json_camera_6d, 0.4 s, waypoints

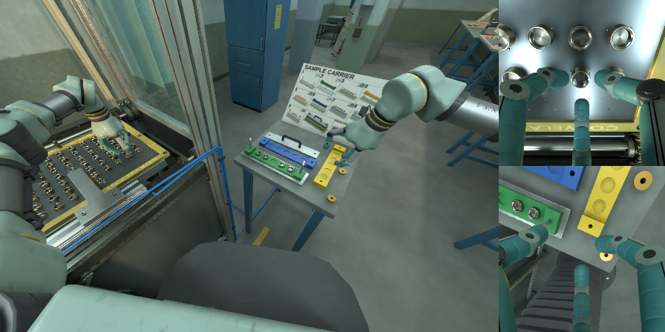R 289 -33 538, -15 49 86, 67 69 -28, 48, tips 0 -47 147, 21 12 147, -21 12 147. L -510 -65 680, 0 68 73, 12 -73 68, 32, tips 0 24 147, 21 -12 147, -21 -12 147. Base. Head 8 47. Camera 533, 0 -68 -73
{"right": {"position": [0.289, -0.033, 0.538], "rotation": [0.731, -0.529, 0.432, 0.665, 0.693, -0.278], "gripper": 0.048, "thumb": [0.000, -0.047, 0.147], "index": [0.021, 0.012, 0.147], "middle": [-0.021, 0.012, 0.147]}, "left": {"position": [-0.510, -0.065, 0.680], "rotation": [-0.993, -0.087, 0.084, 0.121, -0.727, 0.676], "gripper": 0.032, "thumb": [0.000, 0.024, 0.147], "index": [0.021, -0.012, 0.147], "middle": [-0.021, -0.012, 0.147]}, "base": [0.000, 0.000, 0.000], "head": [0.140, 0.821]}

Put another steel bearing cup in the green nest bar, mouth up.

{"right": {"position": [0.289, -0.033, 0.538], "rotation": [0.731, -0.529, 0.432, 0.665, 0.693, -0.277], "gripper": 0.048, "thumb": [0.000, -0.047, 0.147], "index": [0.022, 0.012, 0.146], "middle": [-0.022, 0.013, 0.147]}, "left": {"position": [-0.508, -0.047, 0.695], "rotation": [-0.994, -0.080, 0.078, 0.112, -0.733, 0.671], "gripper": 0.032, "thumb": [0.000, 0.024, 0.147], "index": [0.020, -0.012, 0.147], "middle": [-0.021, -0.012, 0.147]}, "base": [0.000, 0.000, 0.000], "head": [0.138, 0.821]}
